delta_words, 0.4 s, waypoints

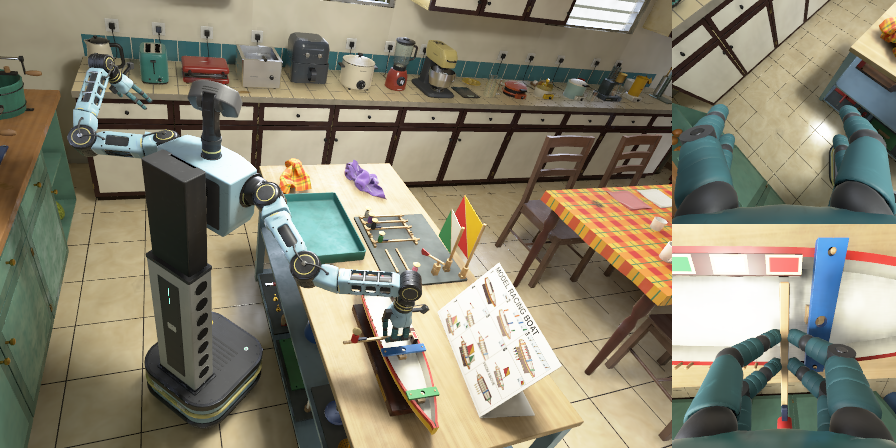R 352 1079 898, 0 100 -1, 26 -1 -96, 3, tips 19 -9 131, 19 10 131, -19 10 131, -19 -9 131. L -714 815 1780, 24 78 58, 88 7 -47, 112, tips 19 66 131, 19 -66 131, -19 -66 131, -19 66 131. Base. Camera 1211, 10 60 80, 99 -16 0

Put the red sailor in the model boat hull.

R left 1 down 5 away 1 tipaway 0 close 3t500512495i500482491m500480489r500518490 L right 0 B500500500
